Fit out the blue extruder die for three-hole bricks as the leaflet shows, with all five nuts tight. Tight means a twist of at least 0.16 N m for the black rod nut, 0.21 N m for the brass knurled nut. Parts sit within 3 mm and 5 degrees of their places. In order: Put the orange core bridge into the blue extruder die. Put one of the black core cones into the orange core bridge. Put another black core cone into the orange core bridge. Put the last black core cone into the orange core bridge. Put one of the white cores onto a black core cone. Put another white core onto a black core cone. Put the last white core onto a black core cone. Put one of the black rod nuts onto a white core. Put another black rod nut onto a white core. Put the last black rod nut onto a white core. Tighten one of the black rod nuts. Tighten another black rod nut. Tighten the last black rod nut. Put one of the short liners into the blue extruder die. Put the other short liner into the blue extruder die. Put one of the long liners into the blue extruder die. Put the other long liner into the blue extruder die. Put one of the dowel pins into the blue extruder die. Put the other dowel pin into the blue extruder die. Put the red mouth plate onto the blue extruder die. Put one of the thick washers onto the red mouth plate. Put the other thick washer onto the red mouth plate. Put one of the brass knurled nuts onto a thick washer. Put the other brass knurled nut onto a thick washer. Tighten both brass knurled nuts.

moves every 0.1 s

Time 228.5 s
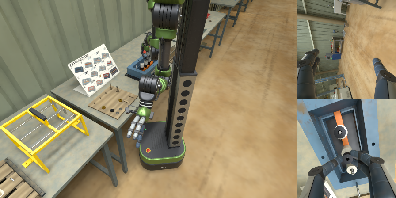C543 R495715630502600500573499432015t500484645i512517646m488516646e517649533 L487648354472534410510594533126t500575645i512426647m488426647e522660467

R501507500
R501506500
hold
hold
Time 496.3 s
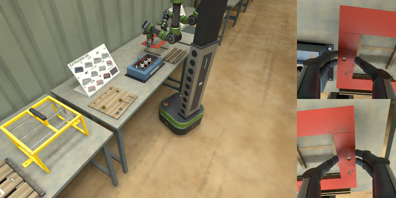C543 R547716761500600501554499584037t500473644i512527647m488527646e619655716 L507716699501600500554500584037t500527644i512473646m488473646e558660623

R501464500 L500464499
R501476500 L501477499
L501487499
hold
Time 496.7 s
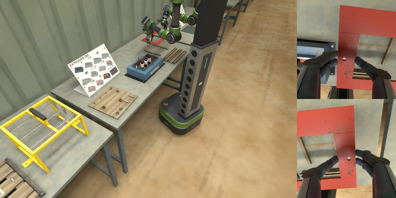C543 R547706761500600501554499584037t500473644i512527647m488527646e619655716 L507706699501600500554500584037t500527644i512473646m488473646e558660623

hold
hold
hold
B497506506
R501495500 B492516516
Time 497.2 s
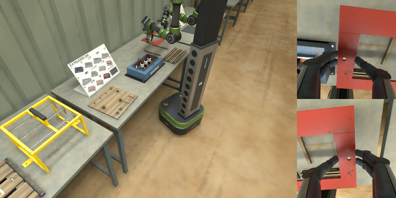C543 R546706760500600500553500585037t500473644i512527647m488527646e618655715 L507706699501600499553500585037t500527644i512473646m488473646e558660622

B487528527
B482538537
B477546546
B474552552
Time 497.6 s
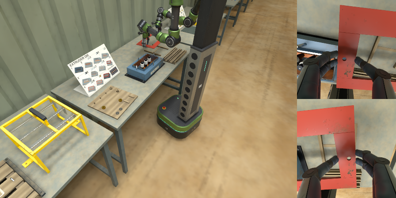C543 R526706738500600500544500590037t500473644i512527647m488527646e603655700 L494706672501600499544500590037t500527644i512473646m488473646e553660601

B472556555
B471556557
B471555556
B473552553
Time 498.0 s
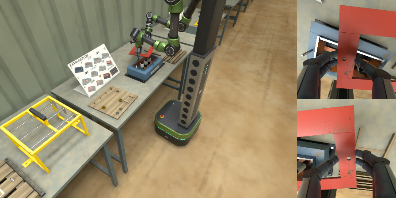C543 R503705701501600501530499595037t500473644i512527646m488527646e583655673 L481706631501600500530500595037t500527644i512473646m488473646e550660567

B477546547
B481538539
B486530529
B491519519
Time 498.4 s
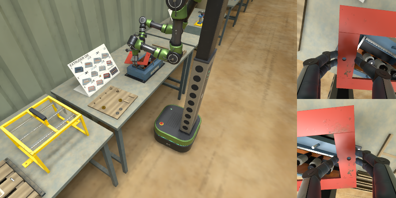C543 R486705664500600501516499599037t500473644i512527647m488527646e571655652 L475706592501600501516499599037t500527644i512473646m488473646e551660543

B497508508
hold
hold
hold
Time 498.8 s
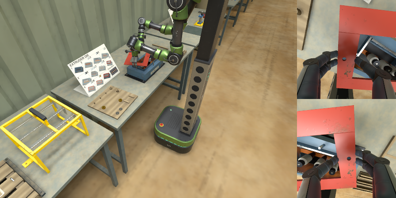C543 R485705662500600501515499599037t500473644i512527647m488527646e569655650 L474706590501600500515500599037t500527644i512473646m488473646e551660540

hold
hold
hold
hold
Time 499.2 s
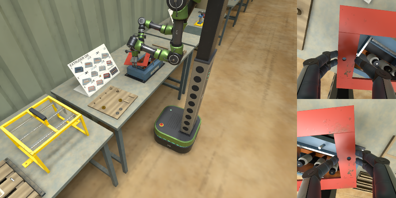C543 R485705662500600501515499599037t500473644i512527647m488527646e570655650 L474706590501600500515500599037t500527644i512473646m488473646e552660540

hold
hold
hold
hold
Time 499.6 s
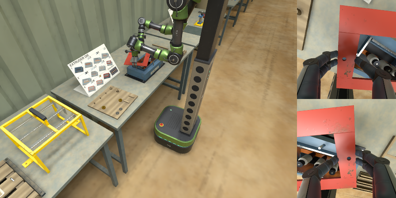C543 R485705662500600501515499599037t500473644i512527647m488527646e569655650 L474706590501600500515500599037t500527644i512473646m488473646e551660540

hold
R508495499500503500500 L502495500500503500500
R516495500500505500500 L502495502500505500500
R524495501500509501500 L502495505500509500500t500475491i500521493
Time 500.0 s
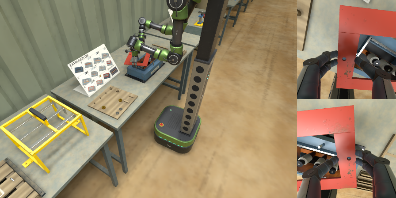C543 R487705662500600501518499598037t500473644i512527647m488527646e571655649 L474705590501600500517500599037t500527644i512473646m488473646e551660541

R530495501500511501500 L503495506500511501500
R534495500500512501500 L503495507500512501500
R535495499500512500500 L503495508500513501500
R534496498500513500500 L502495509501513500500
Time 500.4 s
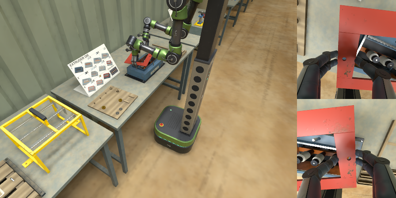C543 R496705662500600501529499596037t500473644i512527647m488527646e583658646 L475705592500600500528500596037t500527644i512473646m488473646e549660541

R532496498500513500500 L502496509501513500500
R531497497500513500500 L502496509500513500500
R531497496500513501500 L501496510500513500500
R530499496500512501500 L501497510500512500500
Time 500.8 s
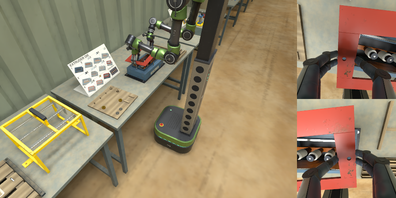C543 R507705661500600501545499590037t500473644i512527647m488527646e594660641 L475705596500600500544500590037t500527644i512473646m488473646e545660543

R528501496500511501500 L502501510500511500500
R522508497500508500500 L504508507500508501500
R515514499 L505514504
R508512500 L505512501
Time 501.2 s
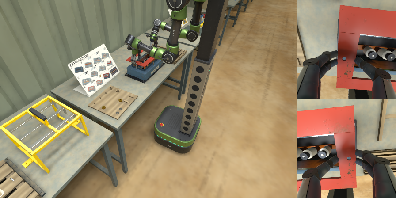C543 R515708660499600501554499584037t500473644i512527647m488527646e603660638 L476708598500600500553501585037t500527644i512473646m488473646e543660544

hold
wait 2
R502497499
hold
hold
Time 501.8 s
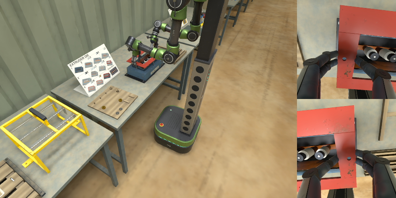C543 R515710660500600501554499584037t500473644i512527647m488527646e603660637 L476710599499600500554501584037t500527644i512473646m488473646e544660544

hold
Rt500525491
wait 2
R501497500 L502498499
R502500499 L502500499
R502502499 L502502499500500499500
R502503499 L501503499
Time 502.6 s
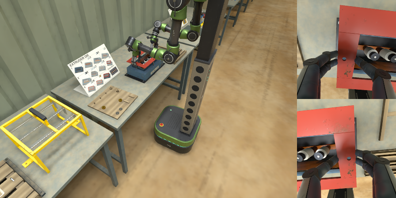C543 R516711660500600501554499584037t500473645i512527647m488527646e604660637 L476711598500600500554501584037t500527644i512473646m488473646e544660544

R501503499 L501503499
R501503499499500500500 L501503499
R501503499 L501503499
R501503499 L502503499
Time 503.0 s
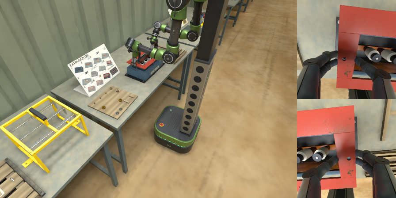C543 R516713660500600501554500584037t500473645i512527647m488527646e603660637 L476713598500600500554500584037t500527644i512473646m488473646e544660544

R501503499 L502503499
R502503499 L502504500
R502503499 L501504500
R502503499 L501503500
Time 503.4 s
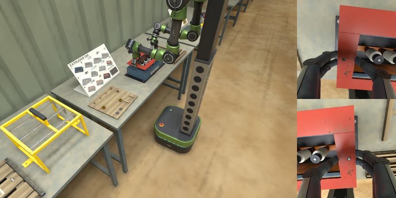C543 R516715660500600500554500584037t500473645i512527647m488527646e603660637 L476716598500600499554500584037t500527644i512473646m488473646e544660544

R501503500 L501503500
R501503500 L501503499
R501503500 L502503499
R501503499 L502503499
